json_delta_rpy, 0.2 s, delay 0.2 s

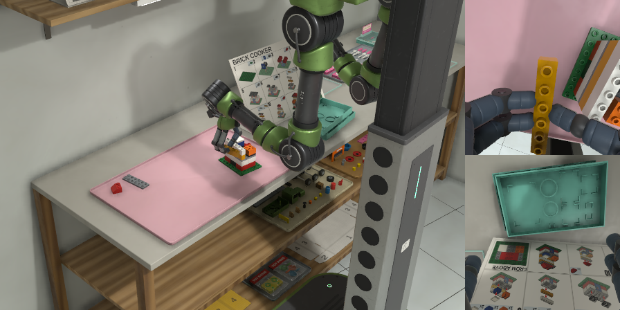R 464 -400 997, 0 0 -100, -9 100 0, 126, tips 0 -75 146, 12 74 147, -12 74 147. L 431 160 892, 0 8 -100, 8 -99 -8, 10, tips 0 14 128, 12 -13 130, -12 -13 130. Base. Camera -833 1528 2034, 57 -63 -53, -74 -68 1

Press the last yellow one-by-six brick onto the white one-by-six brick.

{"right": {"position": {"x": 0.1, "y": -0.4, "z": -0.2}}, "left": {"position": {"x": 4.0, "y": -10.8, "z": -5.2}, "rotation": {"roll": 0.3, "pitch": -0.3, "yaw": -1.9}, "grip": 0.00}}
